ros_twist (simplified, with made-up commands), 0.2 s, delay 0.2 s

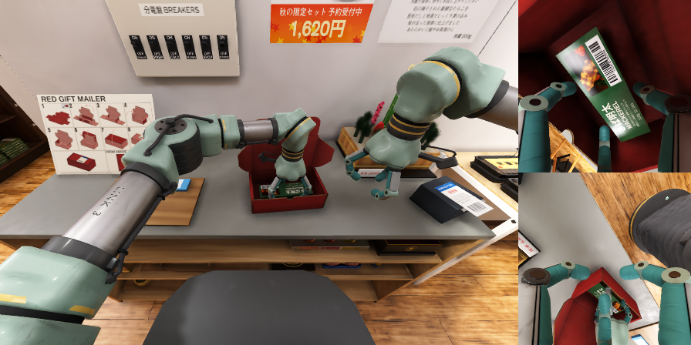R 423 -275 174, 4 1 -100, -44 90 -1, 46, tips 0 -31 133, 27 16 133, -27 16 133. L 521 -94 40, 0 0 -100, 100 10 0, 93, tips 0 55 146, 47 -27 147, -47 -27 147. Base. Head 0 42. Camera 110 -3 498, 74 0 -67, 0 -100 0

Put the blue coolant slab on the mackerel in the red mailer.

right_twist: {linear: {x: 0.000, y: 0.000, z: 0.000}, angular: {x: 0.00, y: 0.00, z: 0.00}}
right_gripper: {position: 0.047}
right_thumb: {thumb_x: 0.000, thumb_y: 0.000, thumb_z: 0.000}
right_index: {index_x: 0.000, index_y: 0.000, index_z: 0.000}
right_middle: {middle_x: 0.000, middle_y: 0.000, middle_z: 0.000}
left_twist: {linear: {x: -0.085, y: 0.066, z: 0.146}, angular: {x: 0.00, y: 0.00, z: 0.00}}
left_gripper: {position: 0.093}
left_thumb: {thumb_x: 0.000, thumb_y: 0.000, thumb_z: 0.000}
left_index: {index_x: 0.000, index_y: 0.000, index_z: 0.000}
left_middle: {middle_x: 0.000, middle_y: 0.000, middle_z: 0.000}
cmd_vel: {linear: {x: 0.000, y: 0.000}, angular: {z: 0.00}}
head: {pan: 0.00, tilt: 0.00}
